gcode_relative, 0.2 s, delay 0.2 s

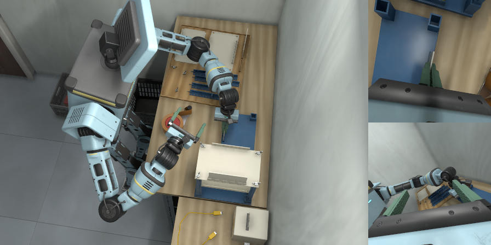R 403 -106 345, 24 97 -7, 92 -25 -31, 110. L 540 16 59, 4 -34 -94, -100 -9 -1, 2. Base. Camera 587 -849 1778, -13 44 -89, 97 24 -2

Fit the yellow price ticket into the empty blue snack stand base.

T2 G91 G1 X0.0 Y0.0 Z-3.3 A0.0 B0.0 C0.0 S0.0
